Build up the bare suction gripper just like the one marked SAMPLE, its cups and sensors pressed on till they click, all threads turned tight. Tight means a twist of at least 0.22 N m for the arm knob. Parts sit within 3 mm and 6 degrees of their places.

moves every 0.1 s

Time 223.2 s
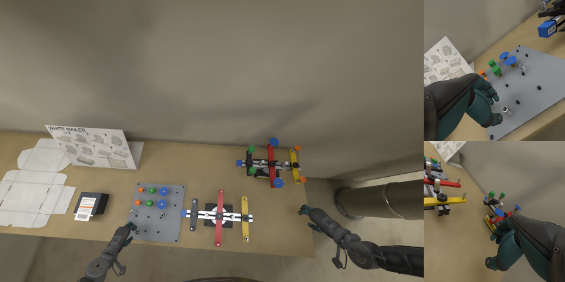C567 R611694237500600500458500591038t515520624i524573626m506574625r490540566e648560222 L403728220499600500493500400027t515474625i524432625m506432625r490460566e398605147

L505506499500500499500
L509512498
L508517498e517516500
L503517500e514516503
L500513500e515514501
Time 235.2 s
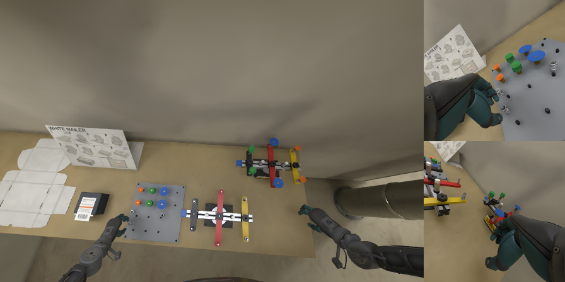C567 R611694237500600500458500591038t515520624i524573626m506574625r490540566e648561222 L392728230500600501508501400027t515474624i524433625m506432626r490460566e389605156

L502505501
L507514503499500500500
L508519503
L504517503
L501512499
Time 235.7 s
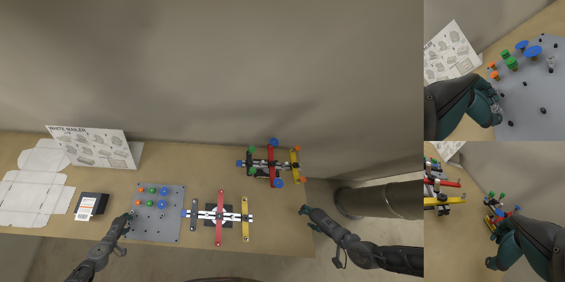C567 R611694237500600500458500591038t515520624i524573626m506574625r490540566e648561222 L394735231500600500508500400027t515474624i524433625m506432626r490460566e392611158

L500506500
hold
hold
Lt500489500i500511500m500511500
Lt501496499i500501500m500502499
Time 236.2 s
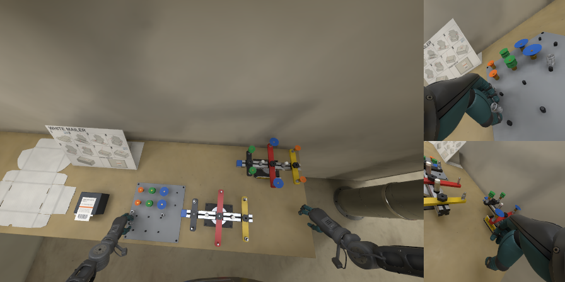C567 R611694237500600500458500591038t515520624i524573626m506574625r490540566e648561222 L394736231500600500508500400018t515470624i524437626m506437626r490460566e394613158

Lt500496500i500503500m500504500
Lt500496500i500505500m500505500
Lt500498500i500505500m500504500
Lt500496500i500506500m500505500
Lt500498499i500502499m500501499
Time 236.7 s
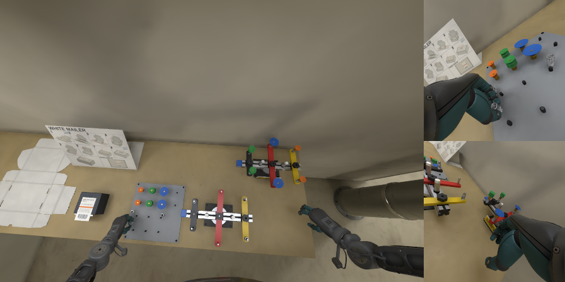C567 R611694237500600500458500591038t515520624i524573626m506574625r490540566e648561222 L394736231500600500508500400011t515467624i524441626m506441626r490460566e394613158

Lt501496499m500502499r500500498
L504495499r500500497
L511486499t501495499i499503499m500502499
L523480496r500500497
L538479494r500499498e484481502
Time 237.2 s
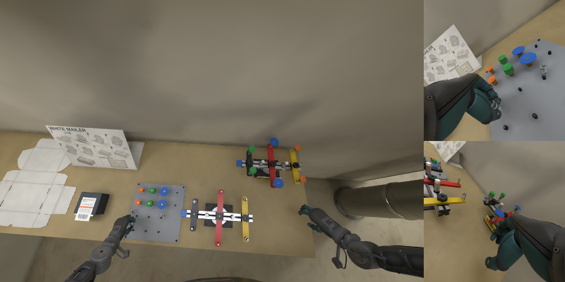C567 R611695237500600500458500591038t515520624i524573626m506574625r490540566e648561222 L401730229500600500508500400009t515466624i524441625m506442625r490460562e388607159

L550480491500501500500e492487498
L553479491e498492496
L552479491500501500500e502496494
L552479491e506499492
L553479492500501500500e509503490
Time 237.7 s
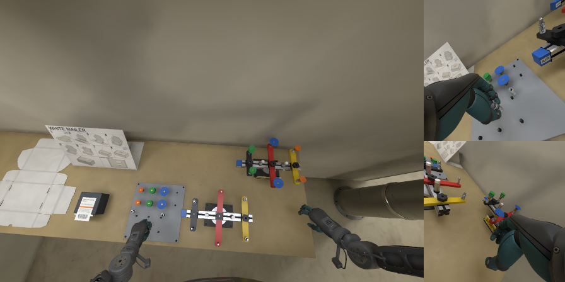C567 R611694237500600500458500591038t515520624i524573626m506574625r490540566e648561221 L428719225500600500507500400009t515466624i524441625m506442625r490459561e387603157

L553479492e512505489
L552479491e516507488
L552478491500501499500e519507486
L552479491e517511492
L552479491500501500500e515513496
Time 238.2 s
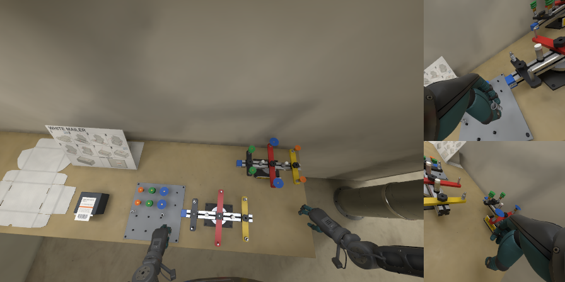C567 R611694237500600500458500591038t515520624i524573626m506574625r490540566e648561222 L456707220500600500506500400009t515466624i524441625m506442625r490459561e395607151

L552479492
L553479491
L554481491
L554486491500501500500
L555490491
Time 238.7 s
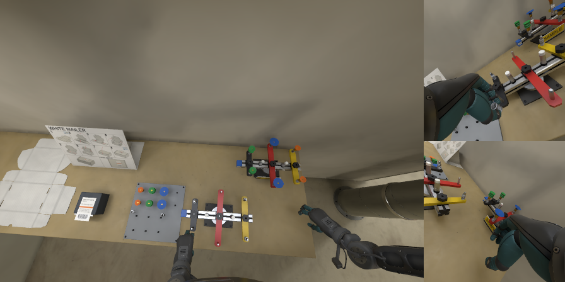C567 R611695237500600500458500591038t515520624i524573626m506574625r490540566e648561222 L484698215499600500505500400009t515466624i524441625m506442625r490459561e411615145

L556492490500501499500
L555492490499501499500
L553492491
L542497493500501500500
L526504495
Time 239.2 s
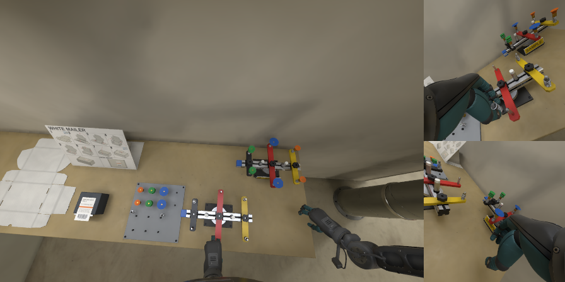C567 R611694237500600500458500591038t515520624i524573626m506574625r490540566e648561222 L510695211499600499503499400009t515466624i524441625m506442625r490459561e433621142

L511507498e507507506
L504504499t499496499m500501500r500500499e500506505
hold
hold
hold
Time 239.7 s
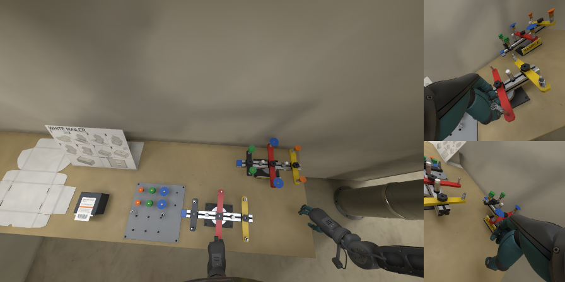C567 R611694237500600500458500591038t515520624i524573626m506574625r490540566e648560222 L512696210500600499503499400009t514466624i524442625m506441626r490459560e435622143

hold
L500505502500500499500
L500509503
L500509503501500499500t502496499m500502499
L501508501
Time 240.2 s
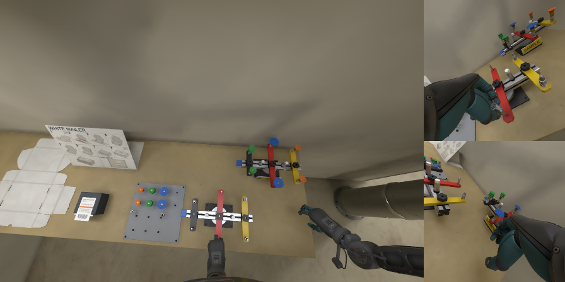C567 R611694237500600500458500591038t515520624i524573626m506574625r490540566e648560222 L512699211501600500503500400009t514466624i524442625m506441625r490459560e435623145

L500514499
L500519500
L500522500
L500522500
L500514500
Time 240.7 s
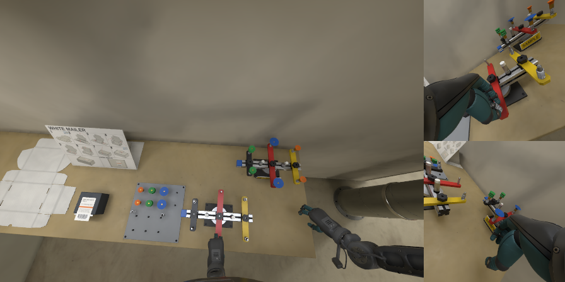C567 R611694237500600500458500591038t515520624i524573626m506574625r490540566e648560222 L512709211501600500503500400009t515466624i524441625m506442625r490459560e436626147

L500505500
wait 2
Lt500498500i500501500m500501500
Lt500499500i500501500m500501500
Lt500502500i500498500m500498500
Lt500504500i500496500m500496500
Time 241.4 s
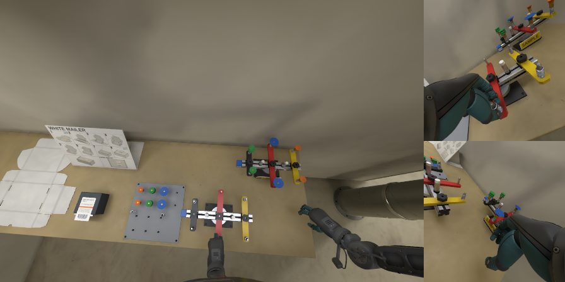C567 R611694237500600500458500591038t515520624i524573626m506574625r490540566e648560222 L512710211501600500503500400011t515467624i524441626m506441626r490459560e436627148

hold
Lt500502500i500497500m500496500
Lr500501503
Lr500501504
L500492500r500501504
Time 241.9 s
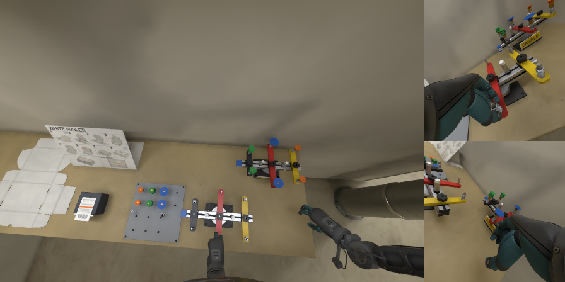C567 R611694237500600500458500591038t515520624i524573626m506574625r490540566e648560222 L512710211501600500503500400018t515470624i524437626m506436625r490460563e436627148

L500478500r500500503
L494473502499504500500t500504500i500496500m500496500
L482479507500510500500
L472486512500515500500
L469490514500518500500
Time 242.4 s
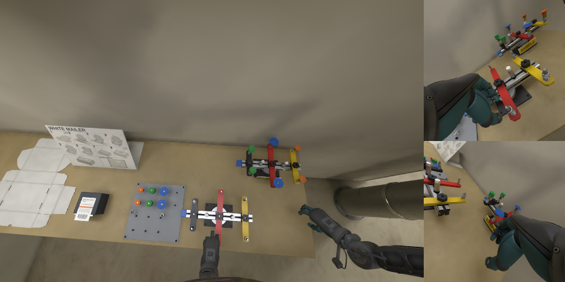C567 R611694237500600500458500591038t515520624i524573626m506574625r490540566e648560222 L507700213501600500494500400025t514473624i524433626m506433625r490460566e425624147

L469492514500519500500
L468493514500519500500
L467493514500519500500
L467493514500519500500
L468495515500519500500
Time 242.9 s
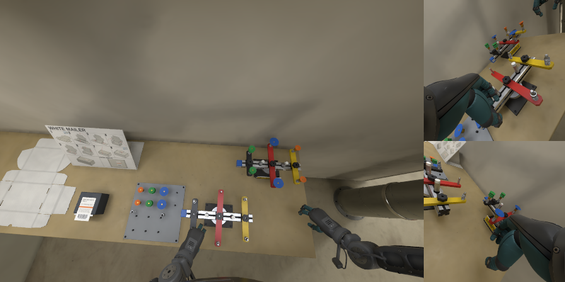C567 R611694237500600500458500591038t515520624i524573626m506574625r490540566e648560222 L489695221501600499456500410026t514474624i524433626m506432625r490460566e399620161

L468497515500519500500
L468500514500519500500
L468503513500519500500e461474546
L472507513500517500500e467476550
L477511511500514500500e475480550
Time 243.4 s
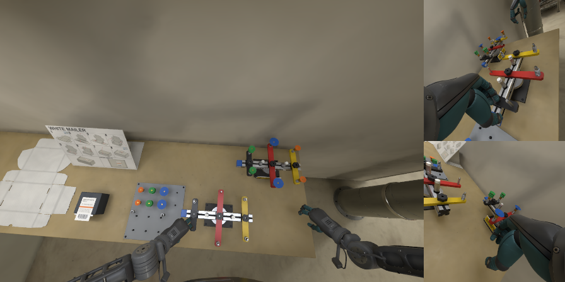C567 R611695237500600500458500591038t515520624i524573626m506574625r490540566e648561222 L472696228500600500428500430026t514474624i524433626m506432625r490460566e377609184

L481513508500511499500e483483547
L482514507500510500500e488484542
L481515508500511500500e492486539
L481515509500511500500e494487535
L480515509500511500500e496487532
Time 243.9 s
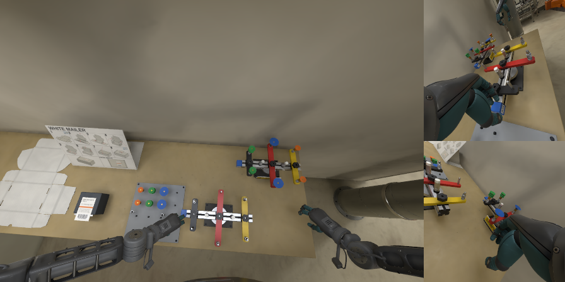C567 R611694237500600500458500591038t515520624i524573626m506574625r490540566e648561222 L462704232500600500415501447026t514474624i524433626m506432625r490460566e371600206

L479518510500513500500e499489531
L474522512499516500500e501490532
L470525513499518500500e503492532
L469526514500519500500e506495531
L469527513500519500500e507499525
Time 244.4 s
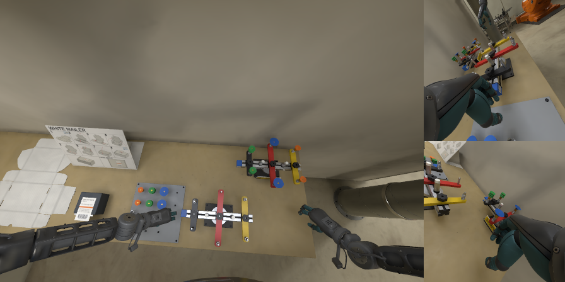C567 R611694237500600500458500591038t515520624i524573626m506574625r490540566e648560222 L448716238501600500404501474026t514474624i524433626m506432625r490460566e371596222

L469526513500518500500e508505517
L474525510500515501500e507510508
L483522506500510501500e507514501
L492517503499505500500e506513498
Le503507498
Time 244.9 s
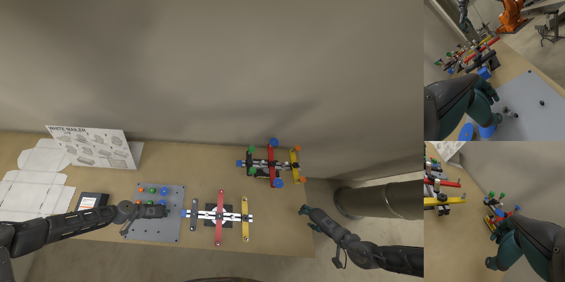C567 R611694236500600500458500591038t515520624i524573626m506574625r490540566e648561221 L437728242501600500400501496026t514474624i524433626m506432625r490460566e375601225

hold
hold
hold
hold
L500506494500501501500
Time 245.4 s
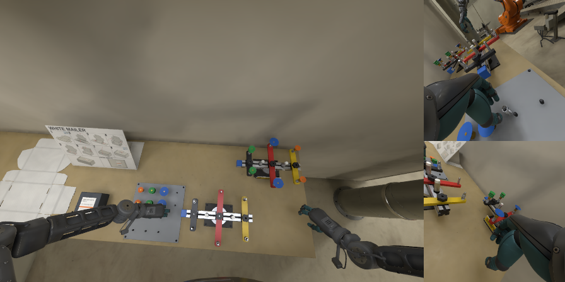C567 R611695237500600500458500591038t515520624i524573626m506574625r490540566e648561221 L437728243501600500400501496026t514474624i524433626m506432625r490460566e375602225

L499512489
L500515490e503514487
L500516496e505516486
L500513499e505512492
L500509501501500500500e504507497
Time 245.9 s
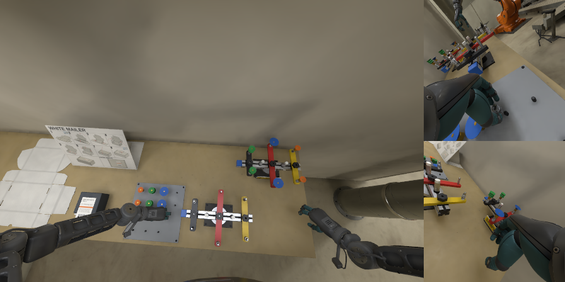C567 R611694237500600500458500591038t515520624i524573626m506574625r490540566e648561222 L437736240500600500400500497026t514474624i524433626m506432625r490460566e377608221

hold
hold
L500500500
Lt501494500i500506500m500511500
hold
Li500506500m500506500
